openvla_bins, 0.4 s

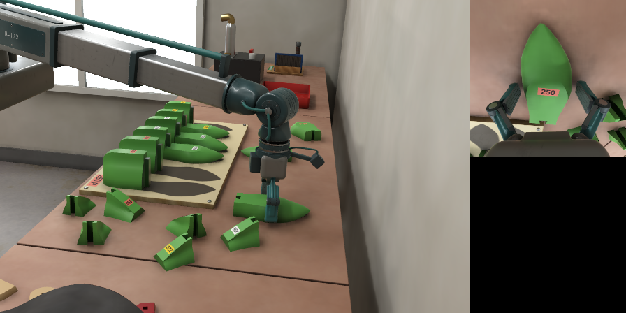R 72 115 1131, -6 94 33, 3 34 -94, 96. Camera 493, 5 -94 -33

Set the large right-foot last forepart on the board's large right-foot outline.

128 128 128 128 127 128 151
